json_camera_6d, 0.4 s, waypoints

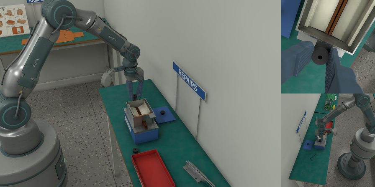R -42 15 1379, 3 85 53, -90 25 -35, 25. Base. Camera 898, -3 -85 -53
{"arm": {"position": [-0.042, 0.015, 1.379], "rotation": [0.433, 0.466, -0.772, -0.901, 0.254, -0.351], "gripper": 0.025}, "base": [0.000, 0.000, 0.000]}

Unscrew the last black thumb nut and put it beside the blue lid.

{"arm": {"position": [-0.033, 0.018, 1.373], "rotation": [0.974, 0.090, -0.210, -0.226, 0.522, -0.822], "gripper": 0.020}, "base": [0.000, 0.000, 0.000]}
